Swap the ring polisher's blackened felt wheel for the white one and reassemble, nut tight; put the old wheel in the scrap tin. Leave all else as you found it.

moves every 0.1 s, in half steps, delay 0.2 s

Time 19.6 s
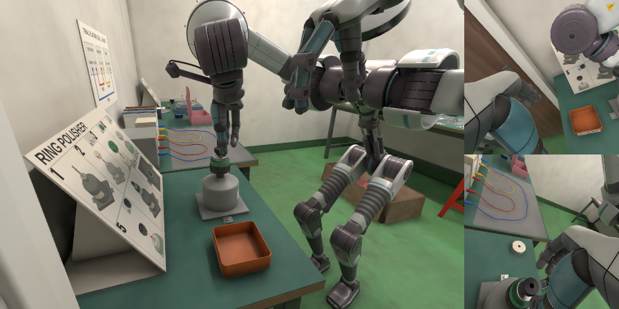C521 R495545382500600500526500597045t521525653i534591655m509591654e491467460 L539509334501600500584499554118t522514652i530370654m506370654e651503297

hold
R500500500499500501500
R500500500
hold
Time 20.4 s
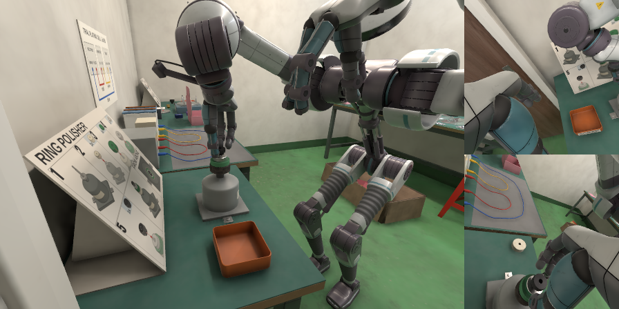C521 R492545380500600500531500595042t521527653i534589655m509590654e491467459 L538509334501600500584499554118t522514652i530370654m506370654e651503297

Rt500505500i500495500m500495500
Rt500505500i500495500m500495500
Rt500505500i500495500m500495500
Rt500504500i500495500m500495500
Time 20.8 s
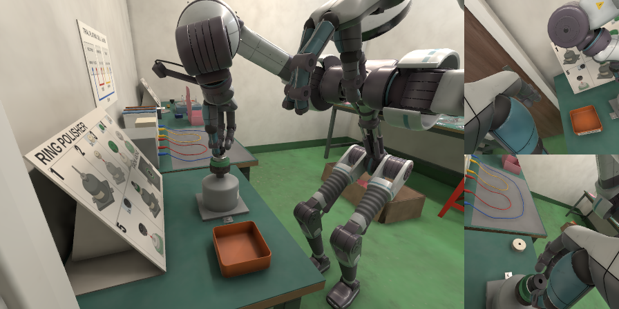C521 R492545380500600500531500595028t522534654i534582655m509583654e491467459 L538509334501600500584499554118t522514652i530370654m506370654e651503297

Rt500500499i500494500m500495500
Ri500499499m500495500
Rt500506499i500497499m500499499
Rt501516497i499493498m500496498
Rt502523494i498489497m499493496
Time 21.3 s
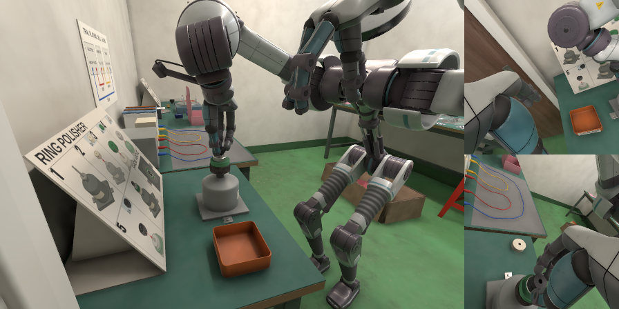C521 R492545381500600500531500595024t521534653i534579655m509578655e491467459 L538509334501600500584499554118t522514652i530370654m506370654e651503297

Rt501517495i498491497m499493497
R500500500500494500500t501517495i498490497
R501500501500460500500e507488496
R501500501500424500500t502517495
